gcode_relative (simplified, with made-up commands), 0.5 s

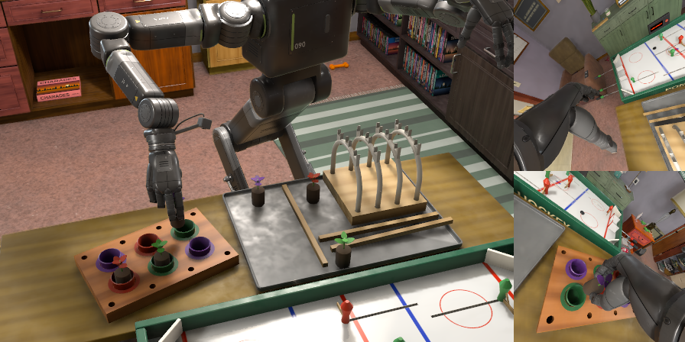R 373 -572 115, 0 0 -100, 93 -36 0, 29, tips 15 25 125, 23 69 125, 6 69 125, -10 41 61, -21 40 55. L 598 80 427, 0 0 -100, -100 0 0, 96, tips 15 12 123, 21 -106 124, 4 -106 125, -13 -107 122, -28 -104 102. Base. Camera 1406 -931 979, -71 40 -58, 50 87 -2

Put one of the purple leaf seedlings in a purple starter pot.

T1 G91 G1 X-3.7 Y-114.4 Z3.6 A0.1 B-0.2 C-10.8 S13.9
T2 G91 G1 X-0.3 Y-0.1 Z0.1
